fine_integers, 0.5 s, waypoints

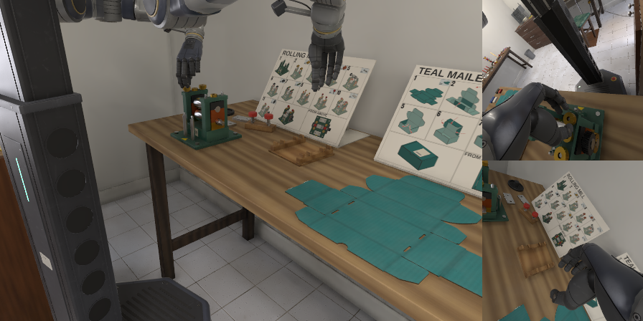R 375 -375 247, 0 0 -100, 94 35 0, 44, tips 15 17 124, 22 76 126, 4 76 126, -13 76 121, -27 78 109. L 408 104 185, 1 0 -100, 90 44 1, 26, tips 16 -27 124, 24 -67 125, 6 -67 124, -10 -43 56, -22 -41 51. Base. Camera -405 -717 411, 74 54 -41, 59 -81 0
37522,-37463,24702,17912,25795,11,4361,1502,1748,12419,2152,7604,12568,413,7613,12573,-1267,7629,12121,-2735,7828,10897,40815,10352,18503,16557,26647,50,2559,1560,-2653,12369,2361,-6733,12501,585,-6692,12420,-1008,-4262,5608,-2214,-4129,5112,0,0,0

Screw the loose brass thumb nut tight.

37480,-37360,24705,17849,25862,0,4356,1519,1730,12417,2148,7665,12564,417,7618,12569,-1264,7634,12117,-2741,7843,10896,40760,10431,18483,891,31408,39,3085,1551,-2380,12470,2363,-7004,12503,585,-6991,12518,-1001,-4047,6478,-2094,-3940,5864,-15,-21,1
